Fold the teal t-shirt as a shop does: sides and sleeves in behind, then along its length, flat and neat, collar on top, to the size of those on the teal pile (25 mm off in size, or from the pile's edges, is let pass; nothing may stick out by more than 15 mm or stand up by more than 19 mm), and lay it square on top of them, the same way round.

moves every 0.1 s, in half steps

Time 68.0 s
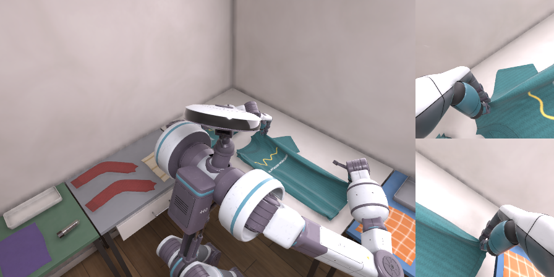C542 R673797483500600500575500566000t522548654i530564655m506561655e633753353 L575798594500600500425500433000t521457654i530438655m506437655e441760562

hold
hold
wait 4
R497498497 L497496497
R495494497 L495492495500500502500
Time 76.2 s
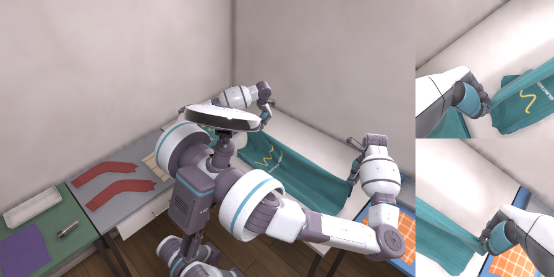C542 R663781474456581461561559554000t522548653i530564655m506561655e640743374 L565783585456581461440441446000t521457654i530438655m506437654e461742573

R512524511497500503500 L512524511
R510522511498500501500 L510522509498500501500
R509518506498500501500e503498511 L509520506498500501500
R507514506 L507516506
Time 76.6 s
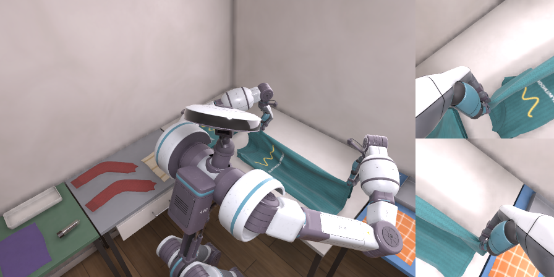C542 R665786476454579459559561552000t522548653i530564655m506561655e640744377 L567787586455579459441439448000t521457654i530438655m506437654e465744572

R507510504 L505510505500500502500
R505508503500500500500 L503506505
hold
hold
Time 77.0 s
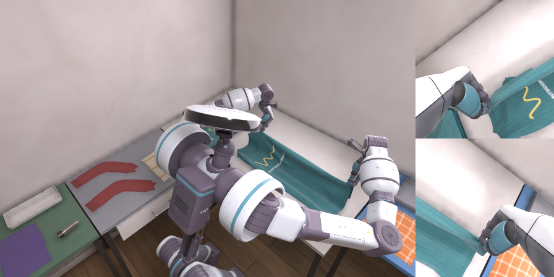C542 R666787477454579459559561552000t522548653i530564655m506561655e641744378 L567788587454579459441438448000t521457654i530438655m506437654e466744572

hold
hold
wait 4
R500502500 L500502500
R501506502498500501500 L502506500
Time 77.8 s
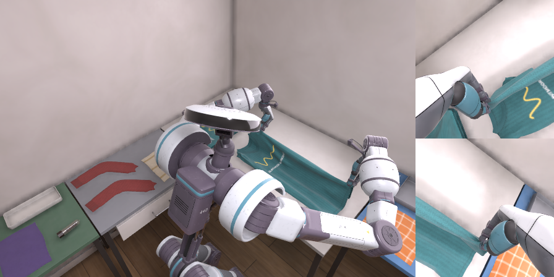C542 R666787477454579460559561552000t522548653i530564655m506561655e641744378 L567788587454579459441438448000t521457654i530438655m506437654e466744572

R503510503 L503510503498500501500
R505512505498498501500 L505512505
R507516506498498501500 L507516506497500503500
R507518506497500503500 L509518506
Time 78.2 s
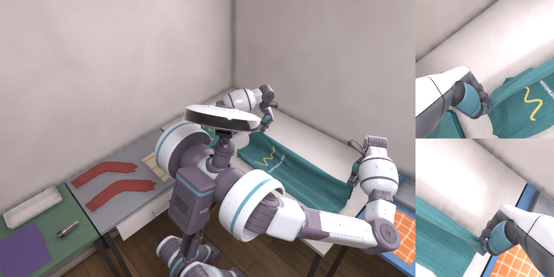C542 R667790478453578458558563552000t522548653i530564655m506561655e640745381 L568791588453577458442437449000t521457654i530438655m506437654e468745571

R511520507 L510520509500500502500
R512520509 L512518511500500502500
R513518514 L514518512
R515518514 L515518514e517496498
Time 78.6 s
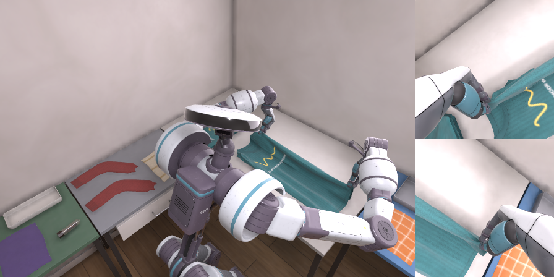C542 R669794480452577457557564551000t522548653i530564655m506561655e640746384 L571795590452576457443435449000t521457654i530438655m506437654e472746571

R519516515500500500500 L517518516
R518514517 L518514517
R518516519 L521514515
R518516517 L520514517
